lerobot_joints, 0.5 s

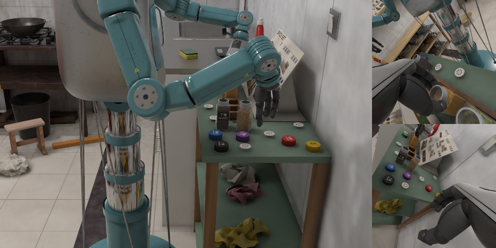R joints 17 34 4 103 65 -95 -47, 422 -309 213, 0 0 -100, 50 86 0, 54, tips 15 12 124, 21 81 126, 4 81 125. L joints 41 46 -44 71 94 -90 -101, 407 316 128, 0 0 -100, 37 93 0, 31, tips 15 -23 124, 22 -69 126, 4 -69 125. Torso joints 479. Base. Camera 188 -1385 680, 2 91 -41, 100 -2 1
{"right_j1.pos": 17.4, "right_j2.pos": 33.6, "right_j3.pos": 3.9, "right_j4.pos": 102.6, "right_j5.pos": 65.4, "right_j6.pos": -94.6, "right_j7.pos": -46.7, "right_grip.pos": 56, "right_thumb_x.pos": 15.2, "right_thumb_y.pos": 12.1, "right_thumb_z.pos": 124.3, "right_index_x.pos": 21.2, "right_index_y.pos": 81.0, "right_index_z.pos": 125.6, "right_middle_x.pos": 4.0, "right_middle_y.pos": 81.4, "right_middle_z.pos": 125.3, "left_j1.pos": 40.6, "left_j2.pos": 46.3, "left_j3.pos": -43.7, "left_j4.pos": 71.3, "left_j5.pos": 94.1, "left_j6.pos": -90.3, "left_j7.pos": -101.0, "left_grip.pos": 32, "left_thumb_x.pos": 14.9, "left_thumb_y.pos": -23.4, "left_thumb_z.pos": 124.3, "left_index_x.pos": 21.5, "left_index_y.pos": -69.0, "left_index_z.pos": 125.7, "left_middle_x.pos": 4.2, "left_middle_y.pos": -69.4, "left_middle_z.pos": 125.0, "t1.pos": 479.4, "forward.pos": 0.0, "left.pos": 0.0, "turn_left.pos": 0.0}

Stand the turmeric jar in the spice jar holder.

{"right_j1.pos": 17.4, "right_j2.pos": 33.6, "right_j3.pos": 3.9, "right_j4.pos": 102.6, "right_j5.pos": 65.4, "right_j6.pos": -94.6, "right_j7.pos": -46.7, "right_grip.pos": 56, "right_thumb_x.pos": 15.2, "right_thumb_y.pos": 12.7, "right_thumb_z.pos": 124.5, "right_index_x.pos": 21.1, "right_index_y.pos": 81.2, "right_index_z.pos": 125.6, "right_middle_x.pos": 4.1, "right_middle_y.pos": 80.9, "right_middle_z.pos": 125.4, "left_j1.pos": 40.2, "left_j2.pos": 45.2, "left_j3.pos": -44.1, "left_j4.pos": 69.1, "left_j5.pos": 93.3, "left_j6.pos": -89.4, "left_j7.pos": -102.7, "left_grip.pos": 17, "left_thumb_x.pos": 18.9, "left_thumb_y.pos": -43.5, "left_thumb_z.pos": 119.3, "left_index_x.pos": 20.5, "left_index_y.pos": -53.8, "left_index_z.pos": 121.5, "left_middle_x.pos": 4.7, "left_middle_y.pos": -63.4, "left_middle_z.pos": 123.0, "t1.pos": 479.5, "forward.pos": 0.1, "left.pos": 0.0, "turn_left.pos": 0.0}
